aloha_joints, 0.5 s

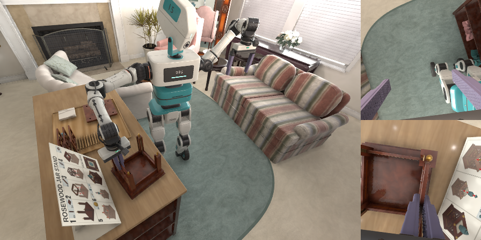R joints 96 57 -99 68 95 -88 -11, 531 -450 960, -1 0 -100, 38 -92 0, 7. L joints 8 137 24 104 -35 102 -152, 298 324 1267, 0 0 -100, 0 -100 0, 128. Torso joints 391. Base. Camera 1061 -381 1716, -68 31 -67, 36 93 6
[0.140, 2.383, 0.415, 1.821, -0.619, 1.783, -2.659, 1.00, 1.676, 0.988, -1.734, 1.193, 1.655, -1.533, -0.192, 0.05, 0.391, 0.000, 0.000, 0.000]

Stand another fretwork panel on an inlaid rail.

[0.142, 2.380, 0.413, 1.824, -0.621, 1.783, -2.658, 1.00, 1.727, 0.989, -1.729, 1.194, 1.661, -1.588, -0.192, 0.16, 0.391, 0.000, 0.000, 0.000]
